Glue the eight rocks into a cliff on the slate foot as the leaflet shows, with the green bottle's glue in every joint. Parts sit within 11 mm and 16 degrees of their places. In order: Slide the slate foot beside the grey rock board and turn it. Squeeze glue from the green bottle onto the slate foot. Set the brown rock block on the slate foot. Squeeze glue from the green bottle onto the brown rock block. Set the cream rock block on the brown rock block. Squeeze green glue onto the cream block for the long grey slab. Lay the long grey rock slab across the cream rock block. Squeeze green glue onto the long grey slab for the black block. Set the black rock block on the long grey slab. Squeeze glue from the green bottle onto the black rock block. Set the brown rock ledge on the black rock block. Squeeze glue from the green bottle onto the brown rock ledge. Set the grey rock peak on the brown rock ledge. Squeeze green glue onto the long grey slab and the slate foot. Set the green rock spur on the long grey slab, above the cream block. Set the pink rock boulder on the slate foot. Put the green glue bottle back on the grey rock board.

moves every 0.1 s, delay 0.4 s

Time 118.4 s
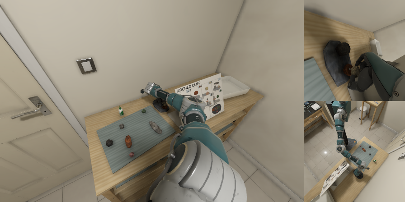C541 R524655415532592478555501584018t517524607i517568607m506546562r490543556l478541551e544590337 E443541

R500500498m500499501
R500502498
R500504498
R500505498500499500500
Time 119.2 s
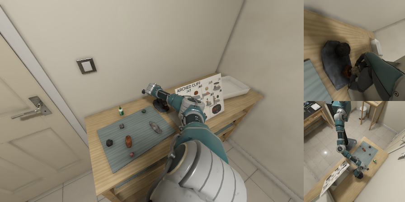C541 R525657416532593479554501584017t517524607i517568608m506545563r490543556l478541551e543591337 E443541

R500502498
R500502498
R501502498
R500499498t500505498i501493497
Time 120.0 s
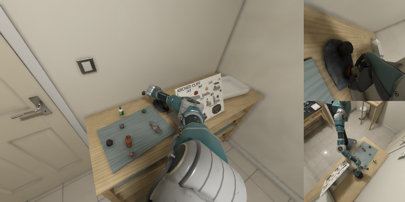C541 R525659416532593479553501585017t517524607i517568608m506545563r490543556l478541551e542592337 E443541

hold
R501499499t500504499i501494498
Rt500501499i500498499m500499501
Rt500499500i500501500m500499501
Ri500502500
Rt500498500i500502500
Rt500497500i500503500
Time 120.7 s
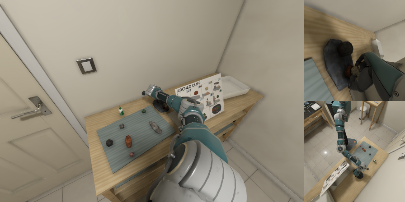C541 R525659416532592479553501585018t517524607i517568608m506546562r490543556l478541551e542592337 E443541

Rt499495500i499505500m500500502r500499501l500499501
Rt499497500m500499505r501497503l500499504
Rt500499500m500500506r500498506l500499503
Rm500500506r500499504l501499506
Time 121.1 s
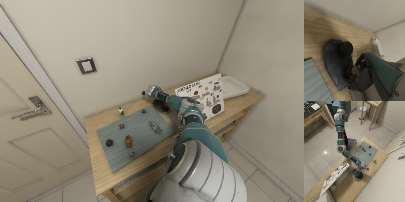C541 R525659416532592479553501585020t517522607i517570608m506545563r490543556l478541551e542592337 E443541

Rm500500506r500500503
Rr500500502l501499504
Rr500500502
Rm500500501r500500502
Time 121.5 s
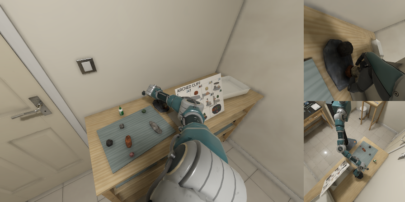C541 R525659416532592479553501585026t516519607i516575608m506544569r490540560l478540554e542592337 E443541

Rr500500502
R500497498r500500502
R500488498r500500502
R501479498
R501474498
R500475498
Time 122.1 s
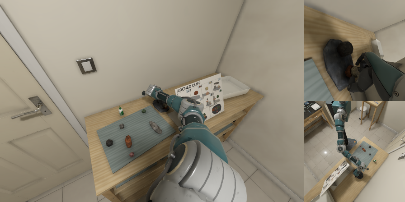C541 R525659416532592479553501585025t516519607i516575608m506544574r490540564l479539559e542592337 E443541

R500484498
hold
hold
hold
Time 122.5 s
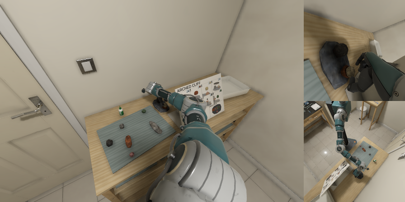C541 R525652416532593479553501585025t516519607i516575608m506544574r490540566l479539559e545589338 E443541

Ri500501502m500500501
Rt501495508i500507510m499501512
Rt503485515i501519516m498514535
Rt499475515i505525513m499537546
Rt499475508i507520506m501557537
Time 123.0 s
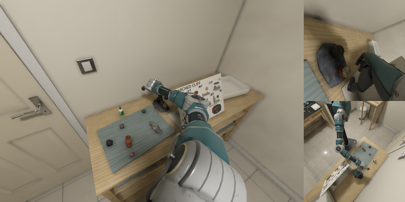C541 R525649416532592479553501585025t516519607i516575608m506544574r490540566l479539559e546587338 E443541

Rt499483501i506508501m502543517
Rt498493499i504504499m502527502
Rm500512499
Rm500507499
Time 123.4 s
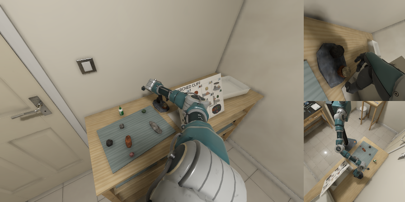C541 R525649416532592479553501585068t517499623i519599625m504566617r490540566l479539559e546587338 E443541

Ri500501500
R499498499501499500500t500508502i500493502m500497500
R492492501503499504500t500514501i500486501m500491500
R482486504505499509500t500516501i500485501m500487500
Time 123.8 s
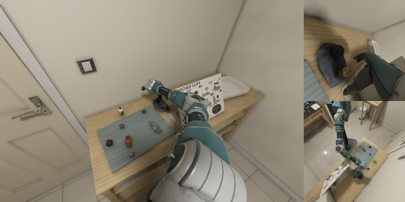C541 R525649416532592479553501585096t515488623i524606624m506605625r490540566l479539559e546587338 E443541

R468483510508499514500t500512500i500490500m500488500
R454483515511499519500t500512500i500490500m500488500
R446483516512499522500t500506500i500490500m500488500
R444483513513499523500t500506500i500496500m500494500
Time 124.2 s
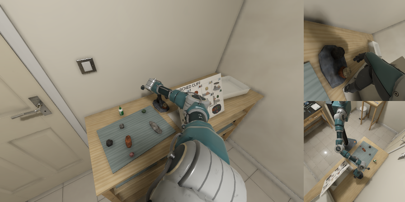C541 R523647417528594482552501585084t515498624i524595626m506600625r490540566l479539559e547587338 E443541

R447483503514498524500i500497500m500495500
R451483492515498525500m500499500e513505494
R458483478515499526500t500507500i499495500m500496500r500501498l500500499
R463484466514498526500t500501500i500499500m500499500r500501500l500500501
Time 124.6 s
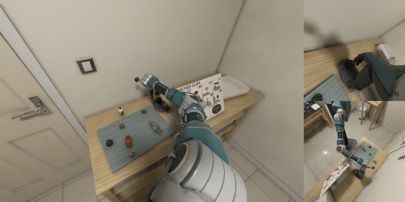C541 R501640424501600497551502586058t515511624i524582626m506584625r490540566l479539559e543588338 E443541

R467489456514498526500t500507499i500496499m500495499r500500499l500500499
R470495451514498526500t500497500i500501500m500499500r500500501l500500501
R471509453514498526500
R473523459514498526500r500500501
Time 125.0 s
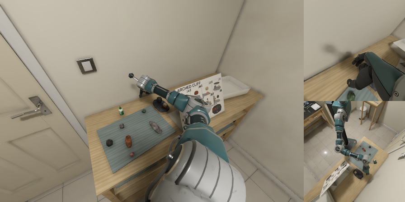C541 R480633420464592518548502588050t515516624i523579626m506581625r490540565l479539559e548590336 E443541

R475538469513499524500m500501500
R478547477512499521500e476563441
R483544484509499515500e472548450
R489534490506499510500e475532464
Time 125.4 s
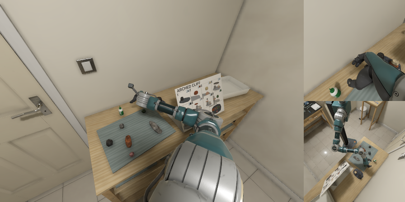C541 R465632401433566532544501590050t515514624i524580626m506579625r490540566l478539560e559600325 E443541

R494519495
hold
hold
hold
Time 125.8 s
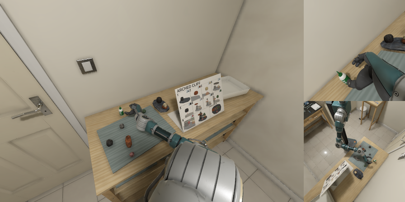C541 R456648393417540539542500591052t515513624i523580626m506580625r490540566l478539560e552625302 E443541

R491502503t500503500i500497500m500497500
R482505508i500498500m500499500
R477508511t500509499i500496499m500496499r500500498l501500498
R476509510t500501500i500499500m501500500r500499500l501500500
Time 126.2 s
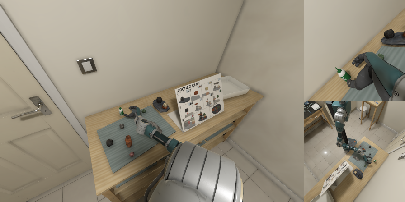C541 R455652393416538539542500591052t515513624i523580626m506580625r490540566l478539560e548629298 E443541

R479506508t500506500i500496500m500497500r500500499l500500499
R485502506t500498500i500499500m500499500r500500501l500500501
R492500503t500504500i500498500m500498500
Rt500498500i500501500e498498505
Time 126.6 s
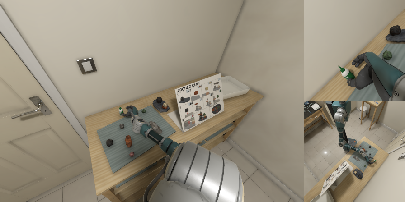C541 R448654396416538539542499591043t515519624i523577625m506577625r490540565l479539559e541631299 E443541

Rt500498500
Rt500501500i500497500m500498500
Rt500504500i500495500m500496500
Rm500496500
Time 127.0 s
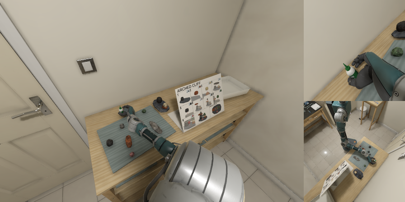C541 R442656399416538539542499591040t515520624i523575625m506576625r490540566l479539560e532632301 E443541

Rt500504500i500495500m500496500
Rt500504500i500495500m500496500
Ri500495500m500496500
Rt500504500i500495500m500496500
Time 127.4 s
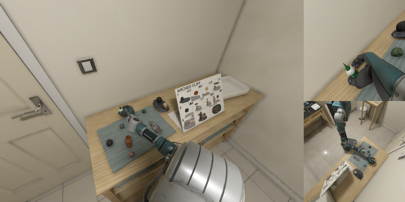C541 R442656399416538539542499591036t515522624i523572625m507573625r490540566l479539560e533631302 E443541

Rt500499500i500500499m500496501
Ri500501500m500496501
Rt500505499i500496499m500499499
Rt501514497i499493499m500497498r500500498l500500498
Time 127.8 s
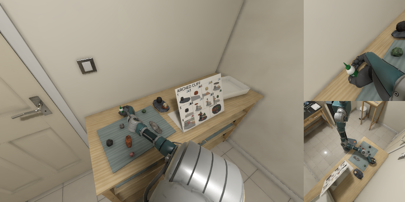C541 R442656399416538539542499591028t515525624i524567626m507568625r490540566l479539560e533631302 E443541

Rt501520495i499490498m499495497r500500497l501500497
Rm499493497
Ri499490497r500500497l501501497
Rr500500497
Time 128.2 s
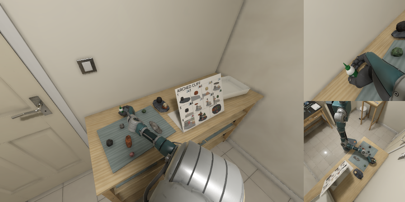C541 R442656399416538539542499591027t515524624i524566625m507566625r490540566l479539560e533631302 E443541

Rl500500498
Rt502517495r500500497l500500498
R500496499
R500484500499500498500r500501497l500501498
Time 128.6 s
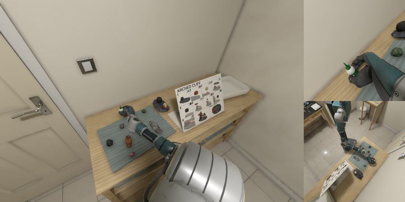C541 R442656399416538539542499591025t515526624i524566625m506566625r490540562l479540556e533631302 E443541

R501470501498499495500
R505461506496496487500
R511461512493494480500r499501498l500501498e529448557
R519470521491493475500
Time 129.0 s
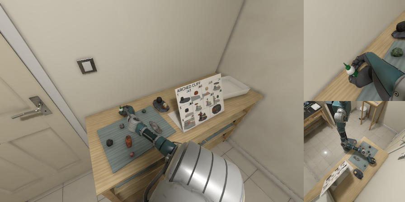C541 R442655399416538539542500591025t515526624i524565625m506566625r490540559l479540554e533631302 E443541

R526482527490492473500
R530489530490492473500r500502499
R532491531490492473500
R532493531490493473500
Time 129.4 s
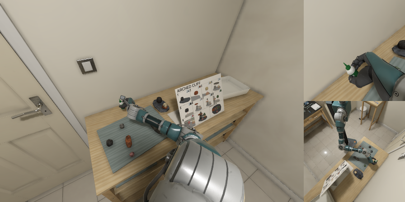C541 R446641403425558531537498593025t515526624i524565625m506566625r490541557l478541552e542618318 E443541

R532495530490493473500
R532497526490492473500
R532497522490492473500
R532498516490492473500
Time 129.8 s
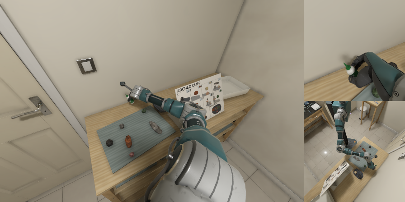C541 R460638416452587514525499597025t515526624i524565625m506566625r490543556l478541551e545596334 E443541

R533499512491492473500
R534500507491492472500
R533500502491492472500
R534500497491492473500
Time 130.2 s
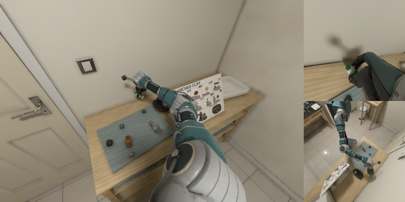C541 R475638427490599496516505599025t515526624i524565625m506566625r490543556l478541551e535588340 E443541

R535500493491492473500
R536501487491493473500
R536502483491493473500
R539503482491493473500
